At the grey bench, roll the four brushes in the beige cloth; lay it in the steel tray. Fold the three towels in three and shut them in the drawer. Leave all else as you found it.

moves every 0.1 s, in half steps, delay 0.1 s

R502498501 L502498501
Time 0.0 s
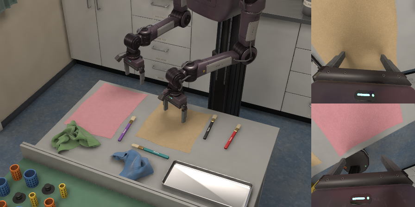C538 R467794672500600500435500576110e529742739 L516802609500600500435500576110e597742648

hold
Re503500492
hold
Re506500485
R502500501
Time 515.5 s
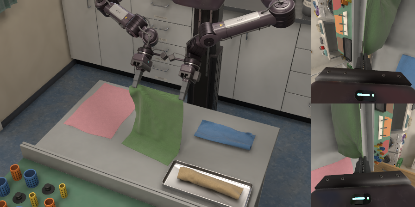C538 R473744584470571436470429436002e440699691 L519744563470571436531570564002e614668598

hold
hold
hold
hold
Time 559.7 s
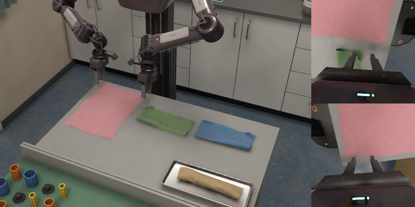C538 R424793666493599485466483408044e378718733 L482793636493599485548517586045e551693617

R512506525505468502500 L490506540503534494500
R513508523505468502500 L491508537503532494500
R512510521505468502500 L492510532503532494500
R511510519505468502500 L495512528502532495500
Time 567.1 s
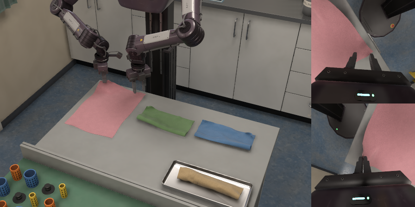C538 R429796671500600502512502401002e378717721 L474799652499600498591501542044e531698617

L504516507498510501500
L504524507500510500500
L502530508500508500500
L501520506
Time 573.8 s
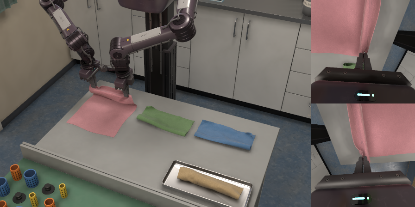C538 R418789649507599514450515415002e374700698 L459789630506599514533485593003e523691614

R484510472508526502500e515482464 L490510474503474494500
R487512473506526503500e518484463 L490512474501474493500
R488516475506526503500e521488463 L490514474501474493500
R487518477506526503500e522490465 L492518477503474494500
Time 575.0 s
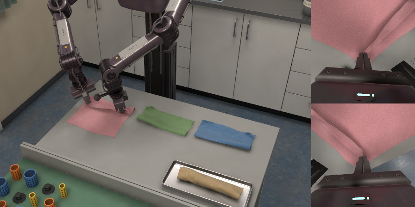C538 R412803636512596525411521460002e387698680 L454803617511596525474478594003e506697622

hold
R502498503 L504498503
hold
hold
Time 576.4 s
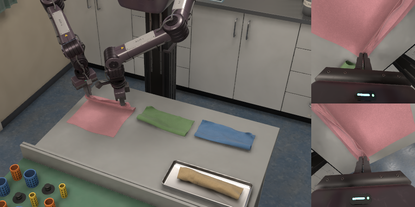C538 R413793639507599515418514445002e377693687 L456793620507598516489485598003e516692616

R510470522490474503500e482472508 L511470519492526507500
R511472524490474503500e481464506 L514472524491526505500
R512476525491474500500e484474509 L514476524491526505500
R513482527491474500500e484484516 L514482524494526506500
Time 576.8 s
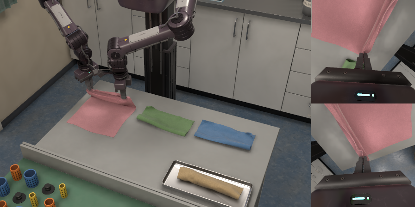C538 R415786643502600509429508430002e372687690 L458786624505600509508491599003e522688614

R513490527492476502500 L514490524494524506500
R513496527493476504500 L515496526493524504500
R513502527495478503500 L515502526495522503500
R513506527495480503500 L516508528495520503500e502496499
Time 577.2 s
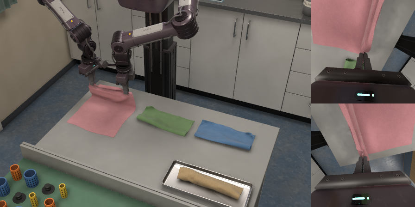C538 R418784649500600503444503417002e369685693 L460784630502600503527497596003e525687613

R512514530495480503500 L517514530495520503500
R513520532495480503500 L515518531495520503500
R514526533497480502500 L516526532496520500500
R515528531497480502500e501524513 L517528530496520500500
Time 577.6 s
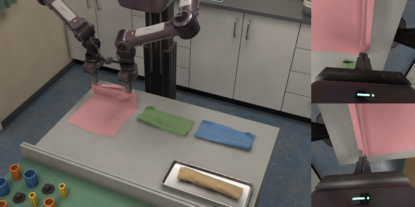C538 R421787655499600499457498410002e368686696 L463787636499600499542501591003e526687613

R509518520497488502500e500516509 L512518521
Re501504502 L505506509498504501500
hold
hold
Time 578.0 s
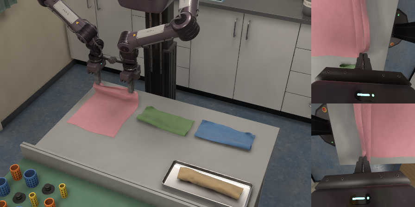C538 R423791659498600496466496406002e368689698 L465791640499600497550503587003e526689614

hold
L503498501
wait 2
R496482493497500502500 L499480489497498502500
R493464483495502503500 L494464481493496504500
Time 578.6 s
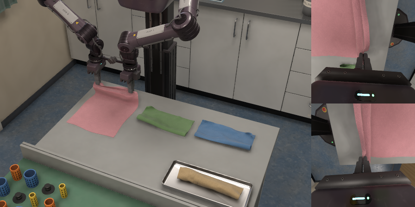C538 R423791659498600497465496406002e368689698 L465791640499600497550503587003e526689614

R490456478493504504500 L492458477492496502500
R490456478493504504500 L492458477492496502500
R488458479493504504500 L490456478493496504500
R489458476493504504500 L492458477493496504500
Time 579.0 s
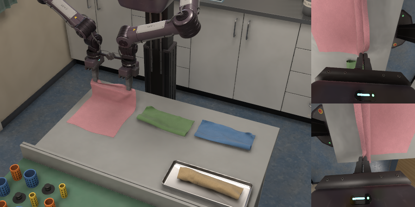C538 R421783655496600492463491407002e367685699 L463782635496600492547509588003e527685612

R489458476493502504500 L492458477492496502500
R488454475491502505500 L490456474490496503500e496470493
R487452473491502505500 L488452470491496505500e492452493
R485450469491502505500 L487450468491498505500e492444493
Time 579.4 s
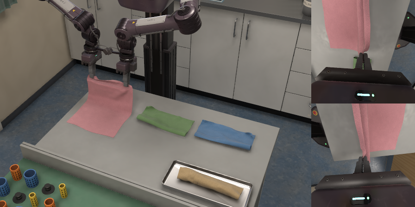C538 R418773649494599486462485409002e365681699 L460773630493599486544515588003e527679611

R486450467490504503500e497462490 L487450468490498503500e495456496
R486454471491504505500e498456488 L488454470490498503500e492460498
R489462476491502505500e500466491 L491462475491498505500e495456498
R493474483493502504500 L495474482493498504500e495466498
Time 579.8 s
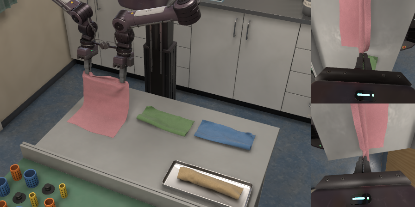C538 R414763642491597479460477411002e365673697 L457763623490597479542523588003e526669610

R499490494 L500490496e496490497
R503504505500498500500 L506504506499500498500
R509518520504498500500 L511518517503502496500
R513528527506498499500 L514528524505502497500
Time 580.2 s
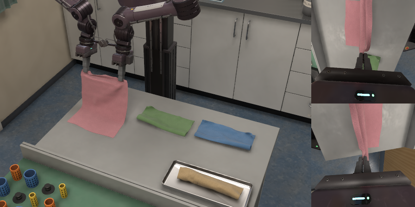C538 R414760640490597477460475412002e364671697 L456760621489597477541526588003e525665610

R517538534506498499500 L518538533505502497500
R518544540506498499500 L521544538505502497500
R519546542506498499500 L521546541505502497500
R518544540505498497500 L521546541505502497500
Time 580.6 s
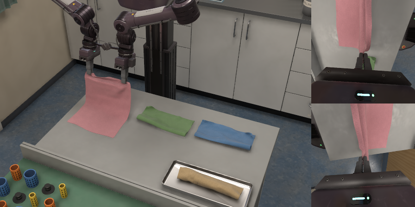C538 R417768646491598481461479410002e365675697 L459768627491598481543521588003e525670610

R517540539506496499500 L520542539504504495500
R516538537506494499500 L518538536504506495500
R516536532504494500500 L517536531505506497500
R514536533504494500500 L517536531505506497500
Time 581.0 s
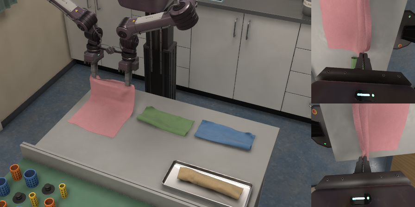C538 R420777654493599486463484408002e365681698 L463777635493599485546517587003e524676611

R516534532504492500500 L517536531503508496500
R516534532504492500500 L518534533503508496500
R514536533504492500500 L517534534505508497500
R513532532504492500500 L516532532505506497500
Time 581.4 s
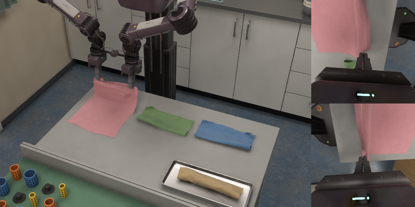C538 R423784660495599488468487406002e366685699 L465784641494599488550513585003e523682612

R509520520 L511520519
R505506509 L506506506500502500500
hold
hold
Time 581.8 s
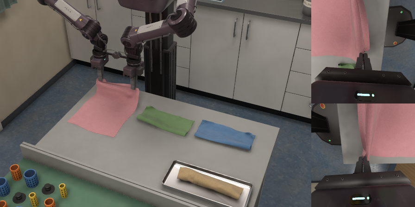C538 R425790665496599490471489405002e367688699 L468790646495599491554510584003e523685613

hold
R497512495503504498500 L501512497503498498500
R494524490507506496500 L500524491507494496500
R492526486510506497500 L497526486509492495500
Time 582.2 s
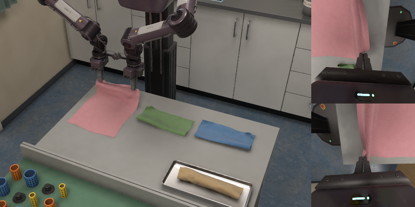C538 R425791665496600491470490405002e367688699 L468791645496600491554509584003e523685613

R493522483510508497500 L495522482509492495500
R492518482511512496500 L494518481509490495500
R489514481513516495500 L493516479510486494500
R487512477513518495500 L491512475512482493500
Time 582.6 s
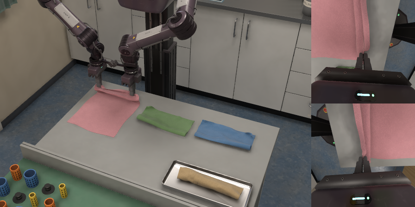C538 R423796660500600500462500407002e369690697 L466796641500600499547501588003e523688613

R488510475513518495500 L489510472512480493500
R488508475514520497500 L490508474511480491500
R487508477512522498500 L491506475511480491500
R488506479511522499500 L492504477510478492500
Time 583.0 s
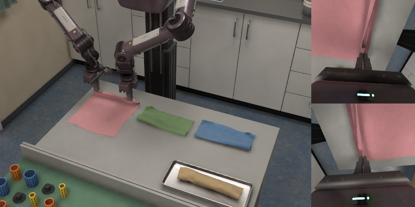C538 R420799654504599510450510414002e372692693 L463799635505599509534490594003e521690614

R489504481512524500500 L492504477505476493500
R491504480510524501500 L493504479505476493500
R491502480510524501500 L493502479507476492500
R490502478510524501500 L492502477507476492500
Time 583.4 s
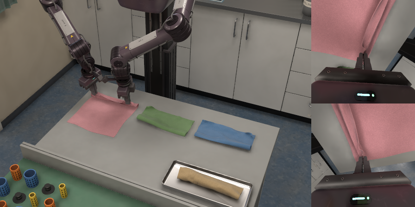C538 R418800649507598516436517425002e375694690 L461800630508598515516483597003e518692616

R490504478510524501500 L490504478505476493500
R490504478510524501500 L490504478503476494500
R489504476508522502500 L492504477502478492500
R489504476508522502500 L491506475504478491500
